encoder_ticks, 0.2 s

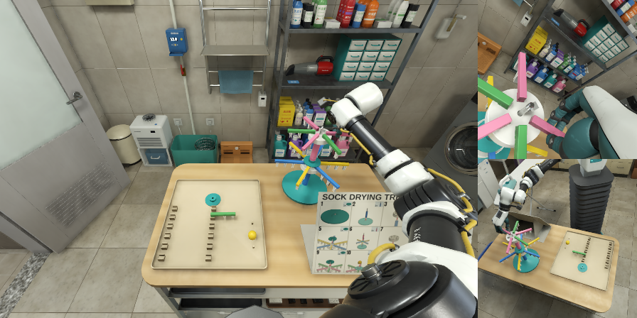R joints 17 65 81 36 -71 36, 441 -692 336, 0 -10 -100, 72 -69 7, 6, tips 15 35 124, 24 56 126, 7 57 125, -10 43 56, -22 42 51. Torso joints 440. Base. Head -30 42. Camera 63 -49 790, 64 -37 -67, -50 -87 0
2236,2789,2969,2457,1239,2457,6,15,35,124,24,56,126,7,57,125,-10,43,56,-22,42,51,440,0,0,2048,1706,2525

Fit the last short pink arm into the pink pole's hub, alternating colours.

2260,2750,2987,2364,1148,2560,0,19,59,115,21,43,120,5,46,120,-11,44,55,-21,41,51,440,0,0,2048,1707,2525
